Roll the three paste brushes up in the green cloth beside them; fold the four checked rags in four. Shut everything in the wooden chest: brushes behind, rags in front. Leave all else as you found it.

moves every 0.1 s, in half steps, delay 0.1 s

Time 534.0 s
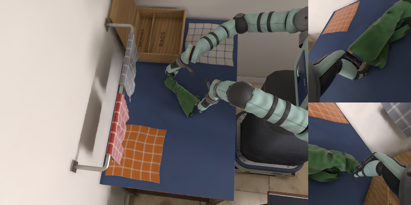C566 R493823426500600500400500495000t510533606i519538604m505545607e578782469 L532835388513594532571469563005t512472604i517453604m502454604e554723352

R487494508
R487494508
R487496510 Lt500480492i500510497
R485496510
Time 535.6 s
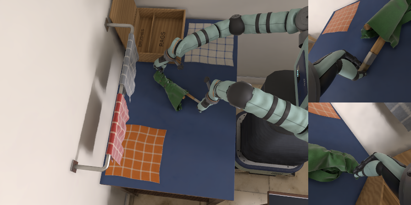C566 R479823435500600500400500495000t510533606i519538604m505545607e572776463 L532835388513594532571469563005t512471604i516452605m502454604e554723352

R493494505
R496496502
hold
hold
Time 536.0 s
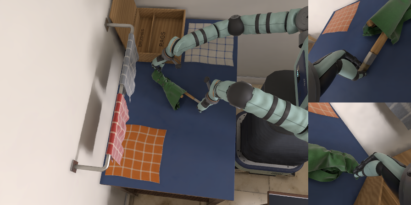C566 R477823436500600500400500495000t510533606i519538604m505545607e571775461 L532835388513594532571469563005t512471604i516452605m502454604e554723352

hold
hold
hold
R504494498
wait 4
Lt498480492
hold
hold
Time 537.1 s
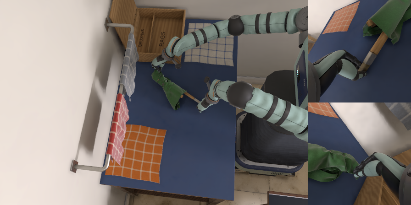C566 R477823436500600500400500495000t510533606i519538604m505545607e571775461 L532835388513594532571469563005t512471604i516452605m502454604e554723352

hold
hold
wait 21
L501496494
L501496490500504500500e489508479
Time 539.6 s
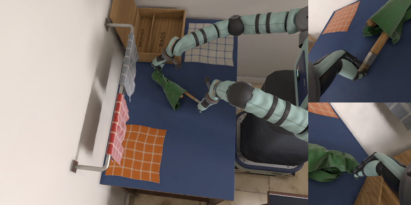C566 R477823436500600500400500495000t510533606i519538604m505545607e571775461 L532835387513594532571469563006t511471604i516452605m502454604e554723352

L500496484500510500500e484512468
R504496498 L499496478500514502500e485506466
L501496474500514500500e485506460
L498496472500514500500e487504461
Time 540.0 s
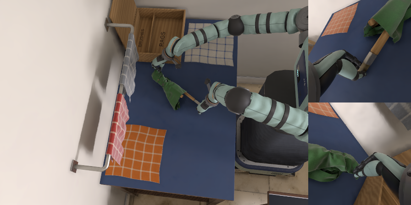C566 R477823436500600500400500495000t510533606i519538604m505545607e571775461 L531834384515594531576469558005t511471604i516452605m502454604e551724344

L498496472500516500500e489502461
L500496472500516500500e488504457
L500496472500516500500e488510455
L498496472502516500500e490508455
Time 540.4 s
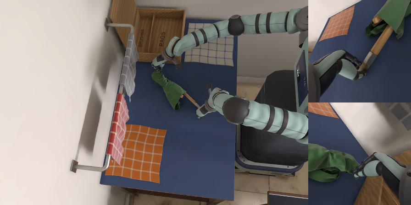C566 R477823436500600500400500495000t510533606i519538604m505545607e571775461 L531834377519594528583469547005t511471604i516452605m502454604e549725335

L499496474502516500500e492506457
L499496474500516500500e492512457
L499496474500516500500e494510456
L498496472500514500500e497510458
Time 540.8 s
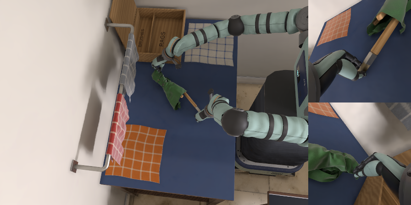C566 R477823436500600500400500495000t510533606i519538604m505545607e571775461 L530834372522594526587469538005t511471604i516452605m502454604e548726325

L498494472500514500500e499506458
L498496472500516500500e499510460
L498498472500516500500e500516452
L498496470500514500500e501520447
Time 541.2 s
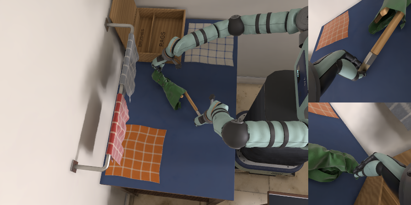C566 R477823436500600500400500495000t510533606i519538604m505545607e571775461 L529834366525594523591469527006t511471604i516452605m502454604e548728315

L497496464500514500500e505518443
L500496456500516500500e508518440
L502494449500516500500e513506442
L501496445498514500500e515506444
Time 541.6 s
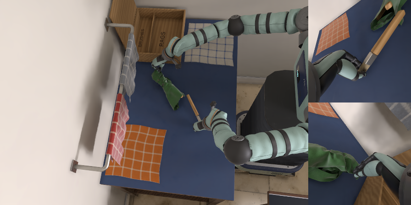C566 R477823436500600500400500495000t510533606i519538604m505545607e571775461 L529833357528594520594469516006t511471604i516452605m502454604e550730301

L501494445498514500500e519508441
L501494447498516500500
L501496445498516500500
L501496445498514498500e521500457
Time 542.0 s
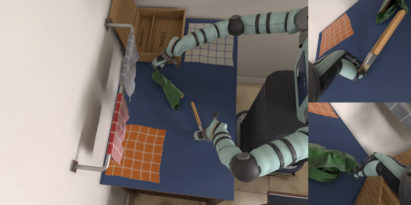C566 R477823435500600500400500495000t510533606i519538604m505545607e571775461 L529833345529594515595469505006t511471604i516452605m502454604e554730289

L503496445498514498500e524504453
L505496447498514500500e523500461
L507496447498514500500e527500458
L509498446496514499500e527506460
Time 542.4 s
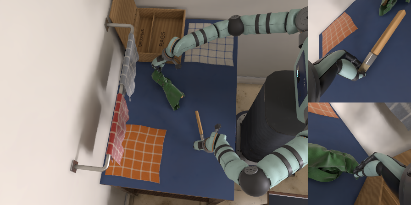C566 R477823435500600500400500495000t510533606i519538604m505545607e571775461 L529833332531594510595469495006t511471604i516453605m502454604e561730279

L511498448496512499500e527508462
L511498448496512499500e529506462
L511498446498512498500
L509496448498512498500
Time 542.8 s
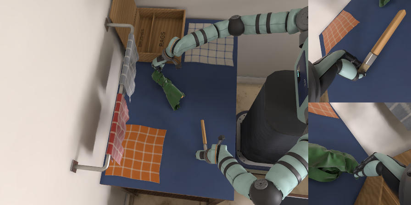C566 R477823435500600500400500495000t510533606i519538604m505545607e571775461 L531833320533594504594468487006t511471604i516453605m502454604e568731270

L509496448496512499500e529502472
L511498448496512499500
L512498450496512501500
L510498454496512501500t498481492i500511495m502508496e523504477
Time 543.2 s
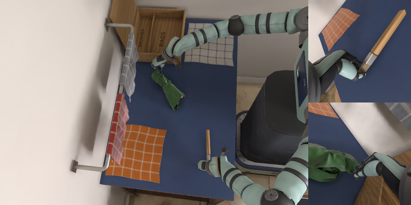C566 R477823435500600500400500495000t510533606i519538604m505545607e571775461 L533833308534594499592466479006t511471604i516453605m502454604e575730264

L508498467498508498500
L506496481
L505496491498502500500
Lt501480492i501509496
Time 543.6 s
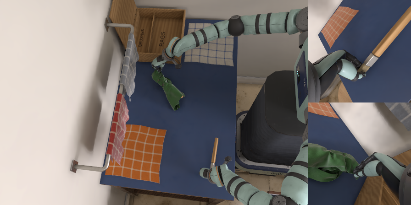C566 R477823435500600500400500495000t510533606i519538604m505545607e571775461 L535833301534594496590466474006t509472604i516454604m503453605e578731261

L502496502
hold
hold
L502496502500500502500t503480493
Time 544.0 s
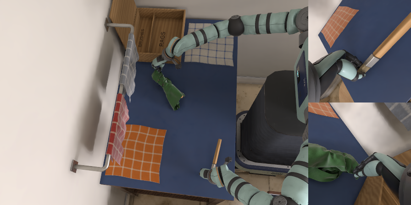C566 R477823435500600500400500495000t510533606i519538604m505545607e571775461 L535833301534594495590466474006t509472604i518454604m504453605e578731261

L504496501499498504500
L506498501497496506500
L506498501493496511500
L508496503494494513500
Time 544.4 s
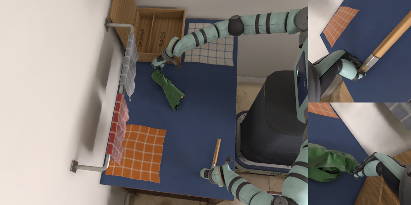C566 R477823435500600500400500495000t510533606i519538604m505545607e571775461 L535833301531595494592469477006t510472604i518454604m504453605e579731260

L508496503494492515500
L508498501492492515500t503480492
L506498501492494515500
L506496503492494515500
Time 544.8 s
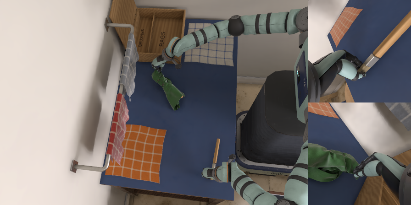C566 R477823435500600500400500495000t510533606i519538604m505545607e571775461 L536833301521597490596478483006t510472604i518454604m504453605e581734258

L508498503492492515500
L508498501492492515500t504480492
L506496501492494515500
L508498503492494515500
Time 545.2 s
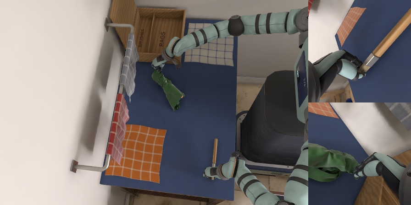C566 R477823435500600500400500495000t510533606i519538604m505545607e571775461 L536833301510598484599488490006t511471604i518453604m504453605e582736258

L508500503492494515500
L506500503492494513500
L506500501493496509500
L508502501497496506500
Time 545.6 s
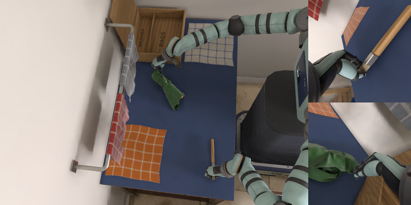C566 R477823435500600500400500495000t510533606i519538604m505545607e571775461 L537834301501598479600498495006t512471604i518453604m504453605e580740258

L508504501
L508502501
L506500499
L504500499
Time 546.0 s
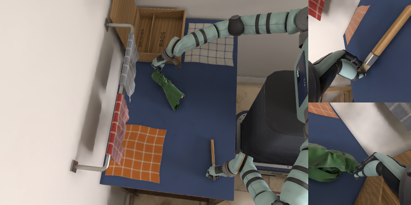C566 R477823435500600500400500495000t510533606i519538604m505545607e571775461 L538835301499598478600500496006t512471604i518453604m504453605e580741258

L502498502
hold
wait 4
L502496502
Lt504480492
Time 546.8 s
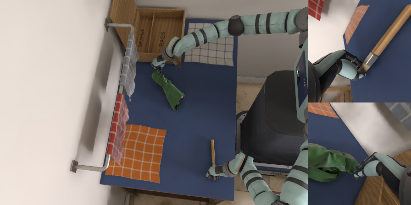C566 R477823435500600500400500495000t510533606i519538604m505545607e571775461 L539835301499597478600500496006t512471604i518453604m504453605e580741258

hold
hold
hold
hold
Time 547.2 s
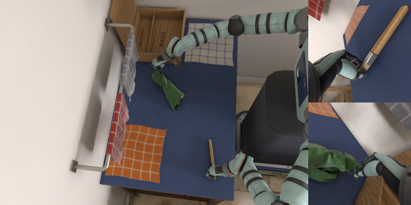C566 R477823435500600500400500495000t510533606i519538604m505545607e571775461 L539835301499597478600500496006t513471604i518453604m504454605e580741258

hold
Lt501490497i499505498m500504498
Lt499500500i500501500m500501500
Lt500501500i500499500m500499500
Lt500501500i500498500m500498500
